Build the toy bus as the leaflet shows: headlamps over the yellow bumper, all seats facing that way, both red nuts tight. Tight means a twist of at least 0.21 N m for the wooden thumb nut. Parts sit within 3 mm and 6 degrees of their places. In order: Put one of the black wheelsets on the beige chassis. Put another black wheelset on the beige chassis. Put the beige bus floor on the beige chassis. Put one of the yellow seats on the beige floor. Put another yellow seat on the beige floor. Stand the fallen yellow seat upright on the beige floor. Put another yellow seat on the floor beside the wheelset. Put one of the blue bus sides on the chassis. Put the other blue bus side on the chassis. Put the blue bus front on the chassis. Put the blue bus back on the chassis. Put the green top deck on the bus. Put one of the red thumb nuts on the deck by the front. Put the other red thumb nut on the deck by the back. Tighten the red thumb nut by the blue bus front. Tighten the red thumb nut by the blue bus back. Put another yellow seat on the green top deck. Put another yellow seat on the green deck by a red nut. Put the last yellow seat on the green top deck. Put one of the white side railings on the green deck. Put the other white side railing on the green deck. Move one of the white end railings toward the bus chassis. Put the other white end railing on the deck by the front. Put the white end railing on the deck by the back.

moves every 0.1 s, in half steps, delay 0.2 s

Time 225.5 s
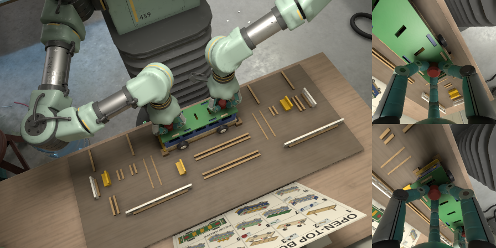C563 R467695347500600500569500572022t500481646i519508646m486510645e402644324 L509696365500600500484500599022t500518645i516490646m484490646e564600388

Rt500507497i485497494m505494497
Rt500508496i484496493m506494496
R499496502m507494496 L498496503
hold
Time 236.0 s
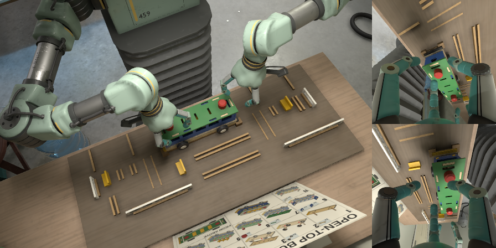C563 R473684335525596507525486596064t500460646i534520646m465520646e389640325 L529687369484599500548508413064t500540646i534480646m465480646e590624415

R522582434512482461500 L628560527495460529500
R517588448509486469500 L626558525494460528500
R510578467506492479500 L618554524493462525500
R505562484 L605550524493466522500
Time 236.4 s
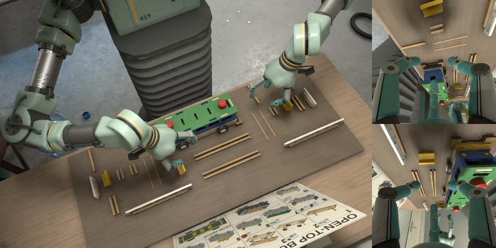C563 R477694325542589517511477597064t500460646i534520646m465520646e384650328 L546695371471595495562515423064t500540646i534480646m465480646e596631433

R502536494 L581538519494474515500
R498516499500500497500 L558526513494482511500
hold
L513504502
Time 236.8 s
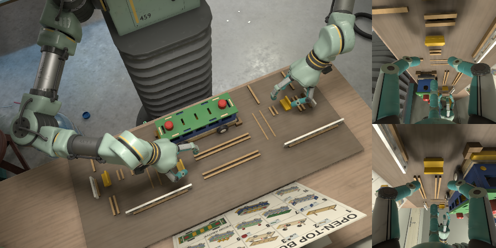C563 R479703322548586520507474596064t500460646i534520646m465520646e383658331 L562703374461591486573521435064t500540646i534480646m465480646e599636450

R497498500
hold
hold
hold
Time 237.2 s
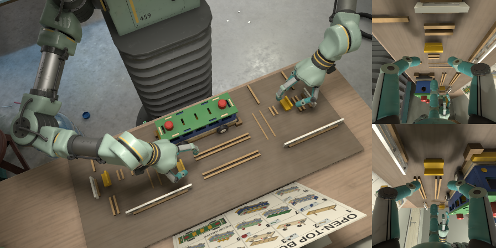C563 R479704322548585519507474596064t500460646i534520646m465520646e383659331 L565704375460590484574521436064t500540646i534480646m465480646e599636453

hold
hold
L496498502
L494496501
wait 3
L497498500
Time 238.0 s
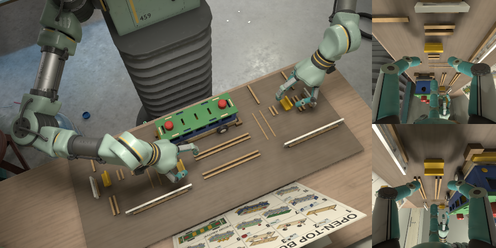C563 R479704322548585519507474596064t500460646i534520646m465520646e383659331 L564704375460590484574521436064t500540646i534480646m465480646e599637453

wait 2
R499512502
R499526502
R499542502
R498548503
R496544502
